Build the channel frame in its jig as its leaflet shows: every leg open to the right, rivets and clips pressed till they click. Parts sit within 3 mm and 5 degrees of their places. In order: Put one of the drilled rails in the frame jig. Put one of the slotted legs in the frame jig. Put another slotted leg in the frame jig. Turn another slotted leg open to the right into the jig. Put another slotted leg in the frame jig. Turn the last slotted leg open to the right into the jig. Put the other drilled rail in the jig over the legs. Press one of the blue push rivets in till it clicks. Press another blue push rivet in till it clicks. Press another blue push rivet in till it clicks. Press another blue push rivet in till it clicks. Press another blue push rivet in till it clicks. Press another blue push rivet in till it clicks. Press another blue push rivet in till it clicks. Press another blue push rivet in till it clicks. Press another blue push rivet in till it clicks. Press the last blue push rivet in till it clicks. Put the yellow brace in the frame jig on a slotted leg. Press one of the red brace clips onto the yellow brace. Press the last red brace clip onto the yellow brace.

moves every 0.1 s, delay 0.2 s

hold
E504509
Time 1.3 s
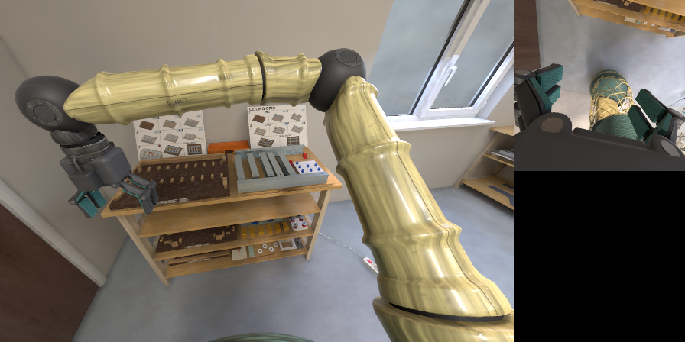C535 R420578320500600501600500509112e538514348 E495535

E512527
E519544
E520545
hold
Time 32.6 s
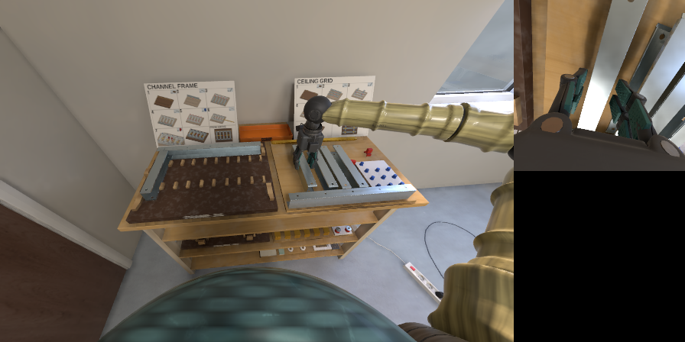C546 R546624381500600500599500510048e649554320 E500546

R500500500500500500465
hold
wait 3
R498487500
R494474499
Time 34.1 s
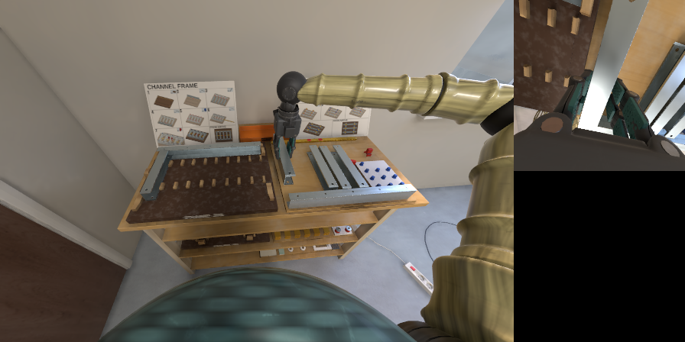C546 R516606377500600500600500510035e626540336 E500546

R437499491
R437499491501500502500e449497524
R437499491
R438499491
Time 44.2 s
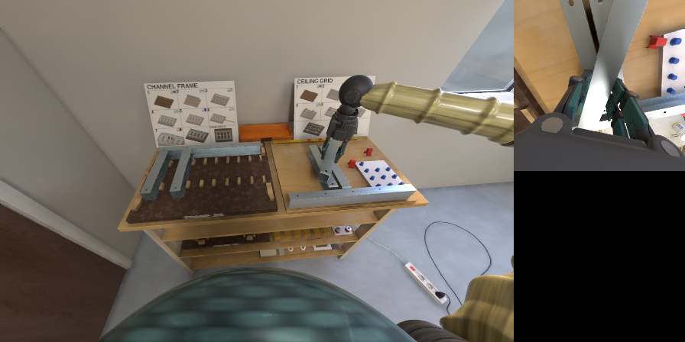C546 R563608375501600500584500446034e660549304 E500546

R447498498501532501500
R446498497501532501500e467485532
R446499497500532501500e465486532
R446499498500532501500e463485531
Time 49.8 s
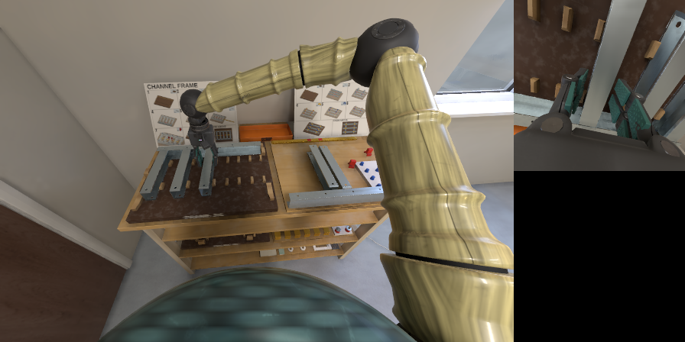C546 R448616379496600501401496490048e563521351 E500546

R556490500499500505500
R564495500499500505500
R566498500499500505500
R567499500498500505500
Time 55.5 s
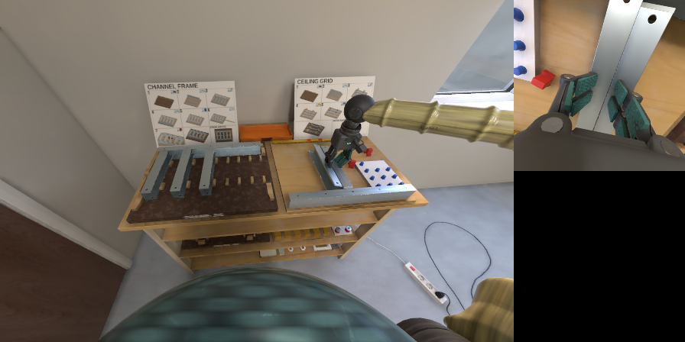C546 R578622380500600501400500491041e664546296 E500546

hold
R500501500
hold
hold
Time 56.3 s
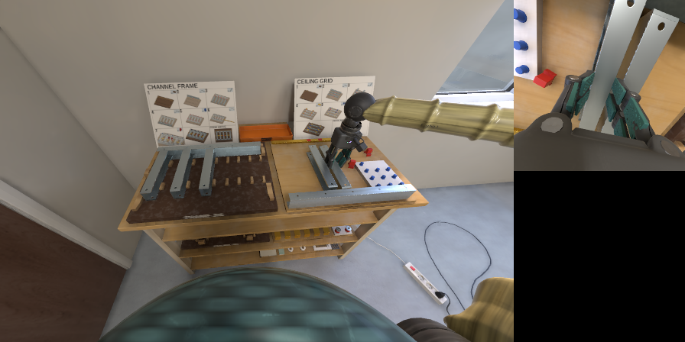C546 R578621380500600501400500491038e664546296 E500546

hold
hold
hold
hold
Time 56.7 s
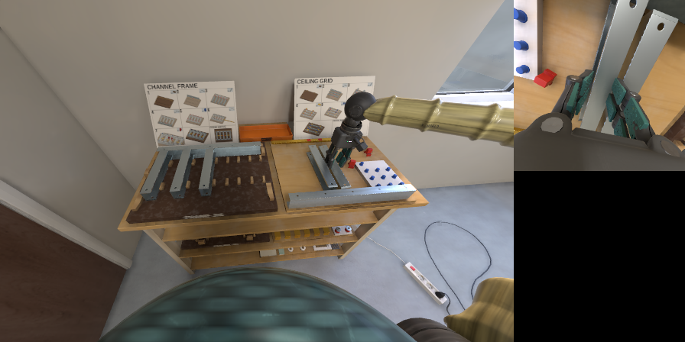C546 R578621380500600501400500491038e664546296 E500546

hold
R500493500500500503504
R500486500499500506500
R501485499499500511500
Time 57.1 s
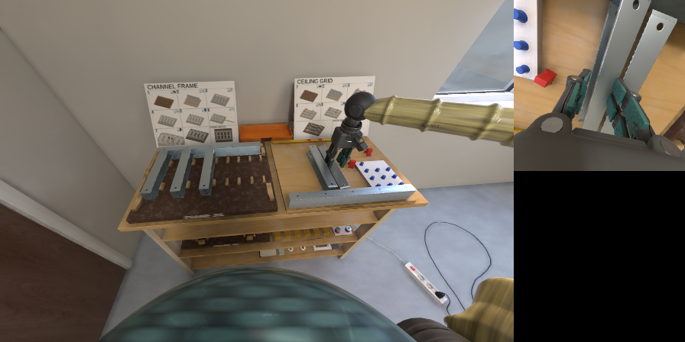C546 R578620380498600501400498491041e665546295 E500546

R501488500499500515505
R502490500499500518500
R503492500499499519500
R502495500499499517500
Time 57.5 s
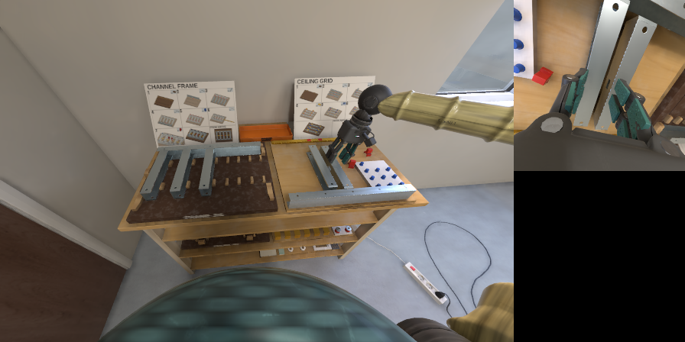C546 R579614380477597499403477491048e669550288 E500546

R501498500499500513500
R499504500499500508500
R499509500
hold
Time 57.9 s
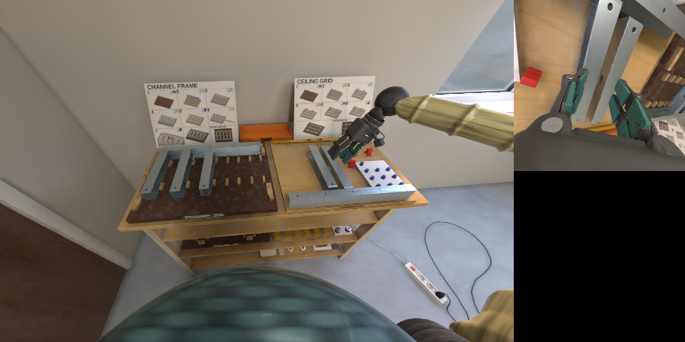C546 R579614380459591497409459491048e673556283 E500546

R500502499
R499500499
hold
R499499500500500499500
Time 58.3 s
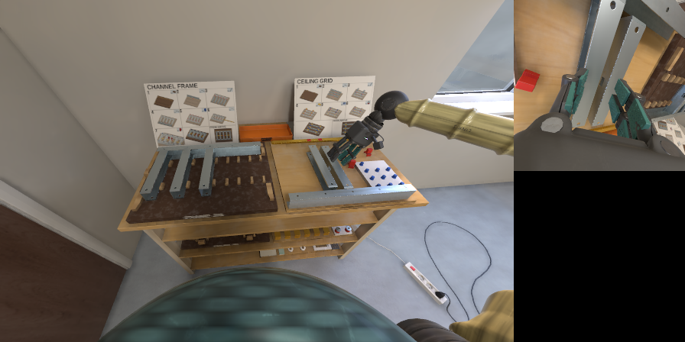C546 R579615380458591497410458491048e673556283 E500546

R500496500500500493500
R499491500501501486500
R498487500502501479500
R499487499502501476500
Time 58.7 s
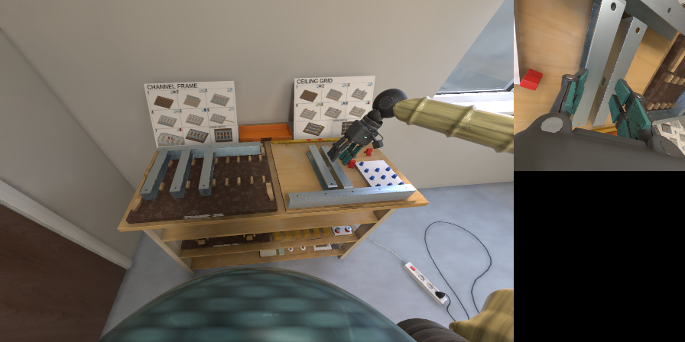C546 R579614380468595498406467491048e671553285 E500546

R500489500502501479500e485478519
R500494500501500483500e487484517
R500503500501500490500
R499509500500500496500
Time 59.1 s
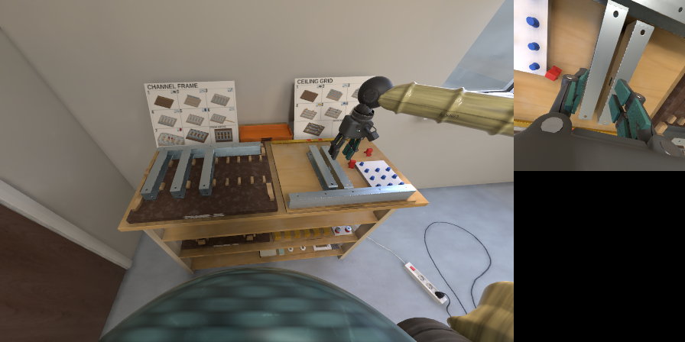C546 R580609380497600501400497492048e665543293 E500546

R500507499
hold
hold
hold
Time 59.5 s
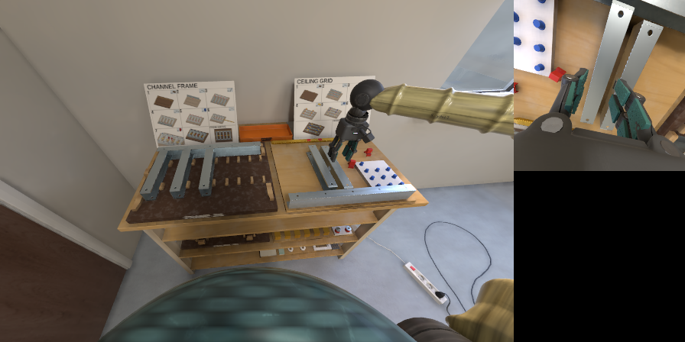C546 R580612380501600501400501492048e664543294 E500546

R499512500
R499525500
R500529500500499500500
R500525500
R499514500
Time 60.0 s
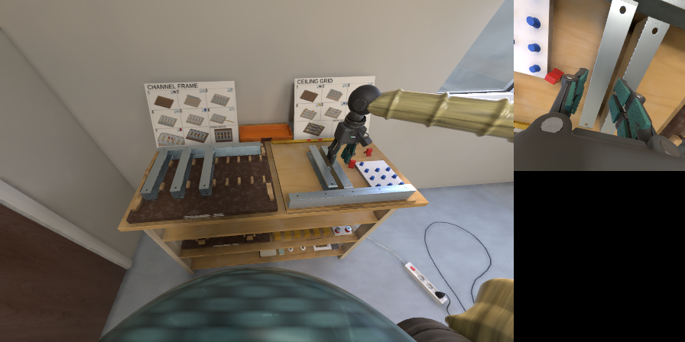C546 R580619380501600501400501492048e664545295 E500546

R499504499
hold
R500499500501500500460
R500499500501500500460
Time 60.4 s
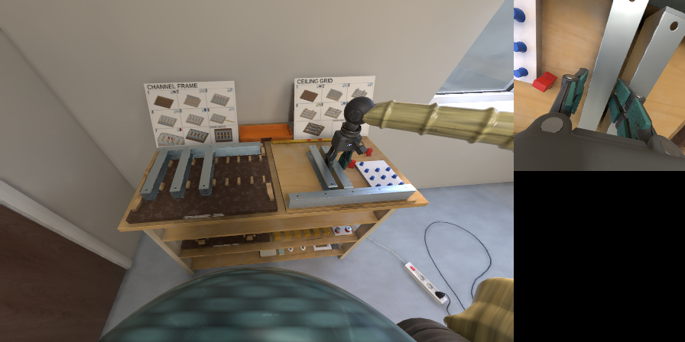C546 R580624380501600501400501491048e664547296 E500546

R499500500500500500460
R499500500500500500465
hold
hold
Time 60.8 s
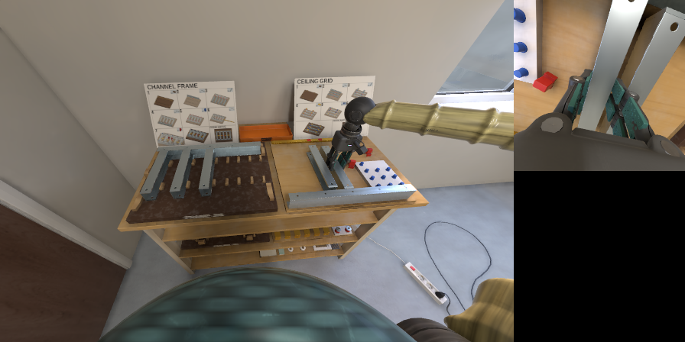C546 R580624380501600502400501491035e664547295 E500546

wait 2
R499486500
R499473500
R497466499
R492468499
R476477498e491490511
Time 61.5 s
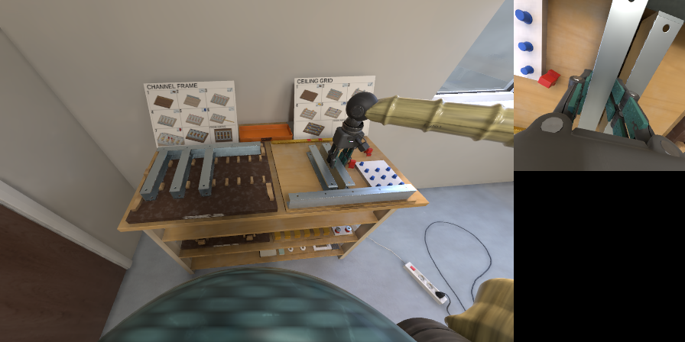C546 R579617380500600502400501491035e664543294 E500546

R459486496
R444492494
R435494493500500501500
R432496492
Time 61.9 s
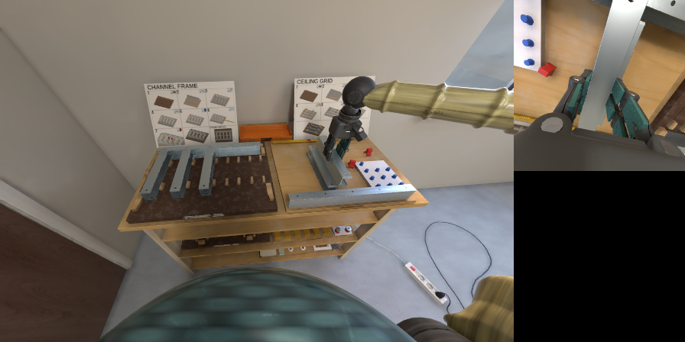C546 R567609378501600501400501491035e657537303 E500546

R432498493e461484538
R432499493500499501500e459487538
R432499492
R432498492
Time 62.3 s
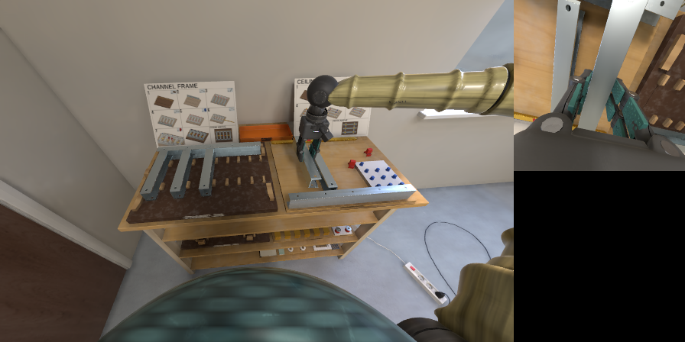C546 R537608375500600501400500491035e639529320 E500546

R431498493500500502500
R432499493e448492532
R433500493
R436500494
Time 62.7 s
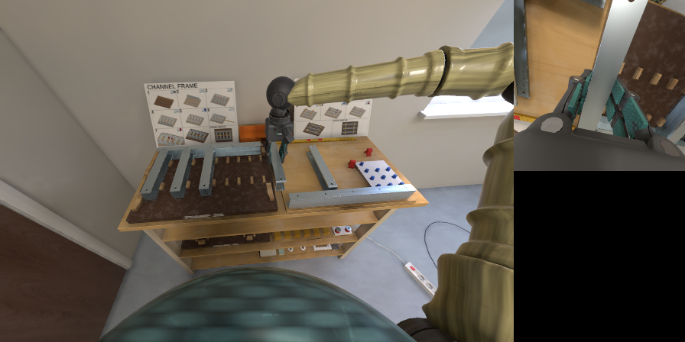C546 R508608372499600501400499491035e616523335 E500546

R441500494
R452504494
R464508496501499502500e469504513
R480512499e484510510
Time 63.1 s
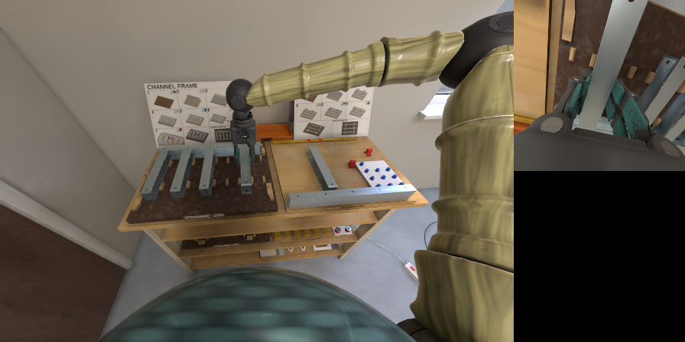C546 R481609369499600501400499490035e594520344 E500546

R493513500500500501500e494509506
R499507500
R500501500
hold
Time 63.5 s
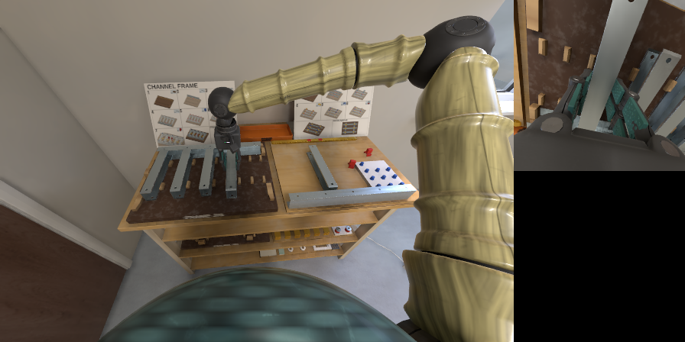C546 R473614368498600501401498490035e589523347 E500546

hold
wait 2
R501499500
hold
hold
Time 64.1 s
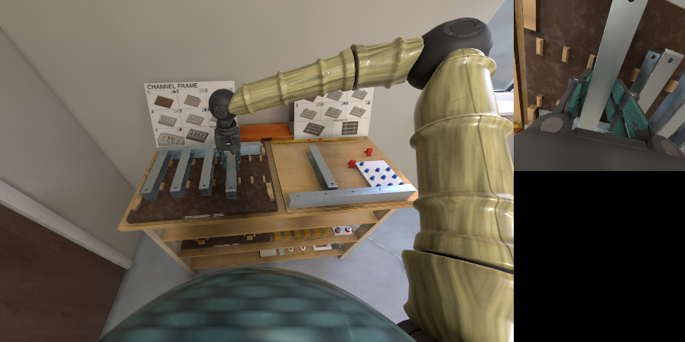C546 R473615368498600501401498490035e589523347 E500546

hold
R500506500
R500512501
R500514503
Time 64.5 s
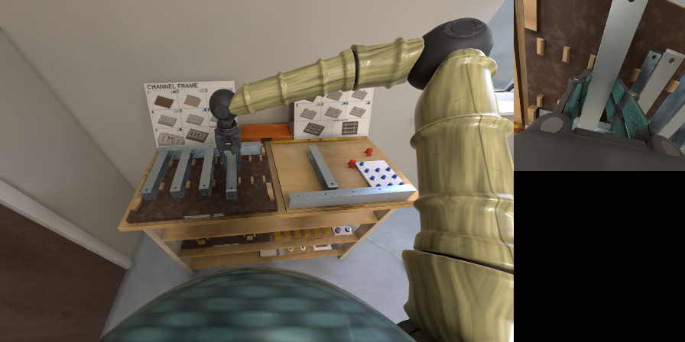C546 R473616368498600501401498490035e589523348 E500546

R499511505
R499505509
R499501514
R499500516
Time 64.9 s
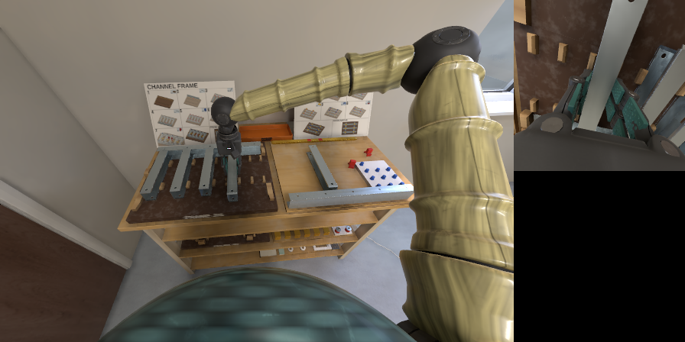C546 R473621371498600501401498490034e588526349 E500546

R499500514
R499500511
R499500508
R500500505
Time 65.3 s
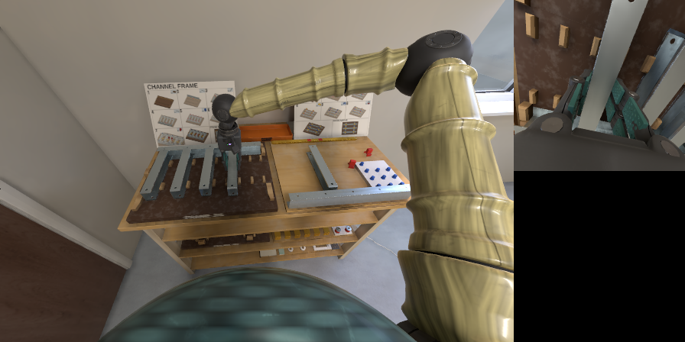C546 R473621377498600501401498490034e587527350 E500546

hold
R500499500
hold
R500501500500500499516
hold
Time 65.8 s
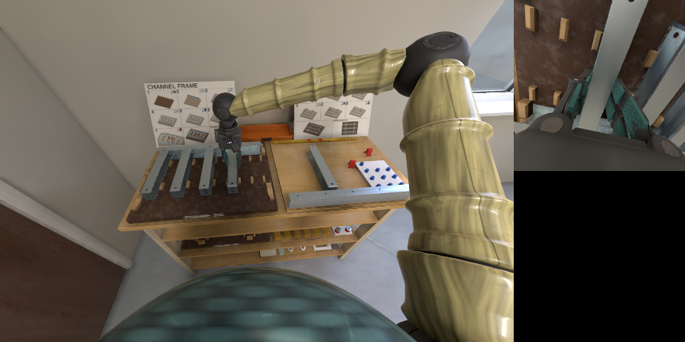C546 R472621378497600501401498490034e586528350 E500546

R500500500
hold
hold
hold
